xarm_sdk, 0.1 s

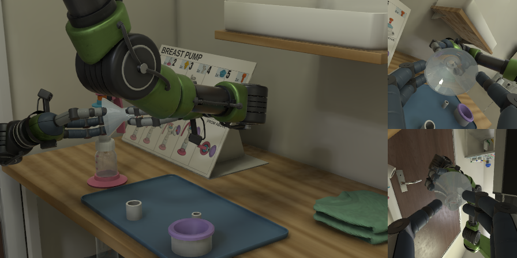R 466 -48 1013, -66 75 -12, -75 -66 0, 30, tips 0 -24 146, 12 23 147, -12 23 147. L 420 -1 1005, 65 -75 14, -70 -52 49, 73, tips 0 44 145, 12 -46 147, -12 -45 146. Base. Camera -460 -938 1334, 75 60 -27, 62 -79 -2
right.set_servo_cartesian([466.3, -48.5, 1012.6, 178.6, 83.2, -50.1])
right.set_gripper_position(201)
right.move_thumb(0.0, -24.2, 145.8)
right.move_index(11.5, 22.9, 146.7)
right.move_middle(-11.5, 22.7, 147.0)
left.set_servo_cartesian([420.4, -0.9, 1004.8, 74.0, -59.1, 55.0])
left.set_gripper_position(489)
left.move_thumb(0.0, 44.0, 145.1)
left.move_index(11.5, -45.8, 146.5)
left.move_middle(-11.5, -45.4, 146.5)
base.move(0.0, 0.0, 0.0)

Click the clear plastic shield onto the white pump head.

right.set_servo_cartesian([492.2, -72.1, 1022.3, 196.8, 79.9, -34.6])
right.set_gripper_position(202)
right.move_thumb(0.0, -24.4, 145.8)
right.move_index(11.5, 22.6, 146.7)
right.move_middle(-11.5, 22.5, 147.0)
left.set_servo_cartesian([420.7, -1.1, 1004.7, 74.0, -59.0, 55.0])
left.set_gripper_position(388)
left.move_thumb(0.0, 33.4, 144.2)
left.move_index(11.5, -36.6, 146.4)
left.move_middle(-11.5, -36.3, 146.4)
